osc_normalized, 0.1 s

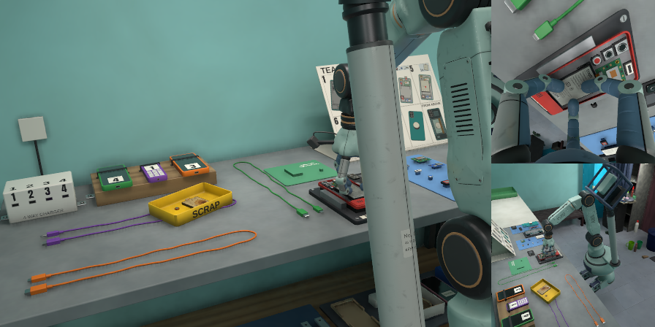R 385 -29 35, 0 0 -100, 50 -87 0, 29, tips 0 -23 133, 19 11 132, -19 12 132. Base. Camera -443 540 440, 89 -33 -32, -37 -93 -6

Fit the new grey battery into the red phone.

[-0.003, -0.001, -0.015, 0.000, 0.000, 0.000, 0.59, 0.000, 0.000, 0.000, 0.000, 0.000, 0.000, 0.000, 0.000, 0.000, 0.000, 0.000, 0.000]
